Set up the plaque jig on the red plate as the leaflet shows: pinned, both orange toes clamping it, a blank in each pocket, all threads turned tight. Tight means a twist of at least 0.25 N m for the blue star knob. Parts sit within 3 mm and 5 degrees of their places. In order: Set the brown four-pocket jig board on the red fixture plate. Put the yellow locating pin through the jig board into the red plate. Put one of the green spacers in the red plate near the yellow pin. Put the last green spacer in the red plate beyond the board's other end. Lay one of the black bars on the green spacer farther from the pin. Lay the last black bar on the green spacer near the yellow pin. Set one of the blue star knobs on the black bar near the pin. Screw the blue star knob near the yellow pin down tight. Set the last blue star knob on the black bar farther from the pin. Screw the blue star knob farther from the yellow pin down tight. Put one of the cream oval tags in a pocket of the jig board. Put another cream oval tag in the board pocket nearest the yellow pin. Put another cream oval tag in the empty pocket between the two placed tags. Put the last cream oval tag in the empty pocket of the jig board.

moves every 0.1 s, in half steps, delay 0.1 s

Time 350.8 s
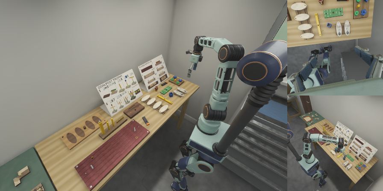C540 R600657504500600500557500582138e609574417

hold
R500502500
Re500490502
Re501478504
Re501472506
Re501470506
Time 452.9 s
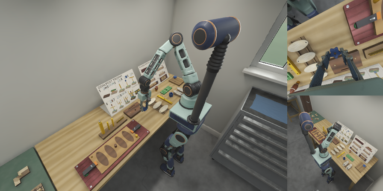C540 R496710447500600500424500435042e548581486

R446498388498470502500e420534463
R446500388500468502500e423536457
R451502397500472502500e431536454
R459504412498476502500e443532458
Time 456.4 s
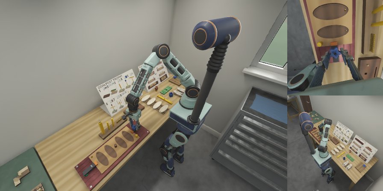C540 R478718408501600500423500563042e522586452

R498506498500610502500
R498506498500612500500
R498506498500610500500
R498506498500610502500
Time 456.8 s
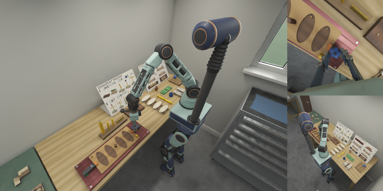C540 R478718407501600500495500600042e525582443

R498506498500610502500
R498506500500610502500
R498506500498610502500
R498506500500610502500e508496471
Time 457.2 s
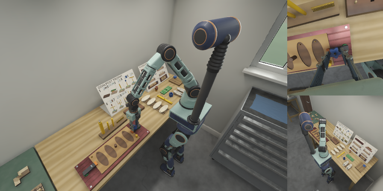C540 R478718407500600500570500571042e528580435

R500506500500610500500
R500506500500612500500
R500506500500612500500
R500506500500610500500
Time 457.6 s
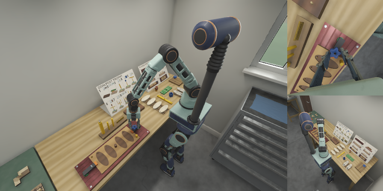C540 R477718407500600500600500496042e530579428

R502506500500610500500
R502506498500610500500
R502506498500608498500e513506447
R504506499500596498500e517512434
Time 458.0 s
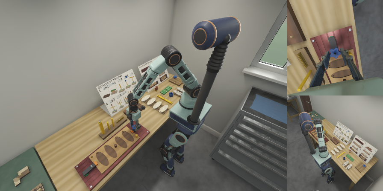C540 R477718407499600500565500424042e533579421

R504506499500584498500e517514432
R504506497500570498500e517520432
R504506497500542498500
hold
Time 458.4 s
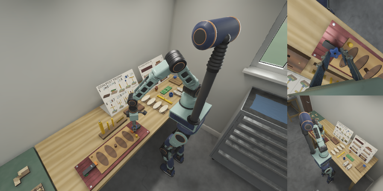C540 R477718408499600500507500400042e537582407

hold
R504506497500500498513
hold
hold
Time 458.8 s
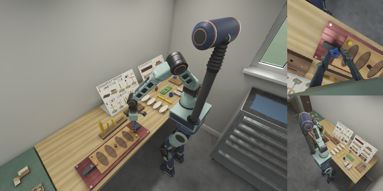C540 R477718408499600500501501400044e537582405

hold
R500500500500490500500e501502492
R500500500500452500500e501500496
R500500500500412500500
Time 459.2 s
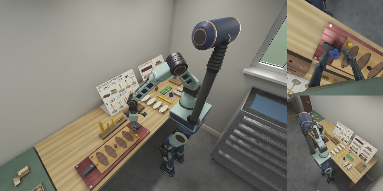C540 R477718407500600501504501400055e537583404

R500500502500394500500
R500500502500394500500
R500498498500392500500
R500498500500392500500
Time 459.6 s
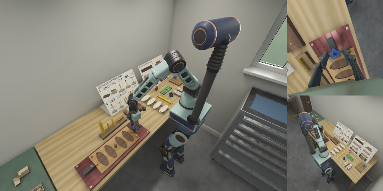C540 R478719407500600501569501428055e535581410

R498500500498392500500
R498500500498394500500
R500500500500394502500
R500500500500394500500
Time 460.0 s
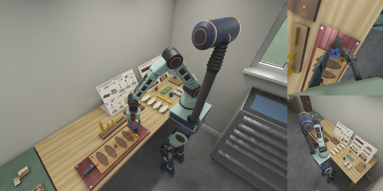C540 R477718407500600500600500502055e533580418

R500500500500394500500
R500500502500394500500
R500500502500394500500
R500500500500392500500
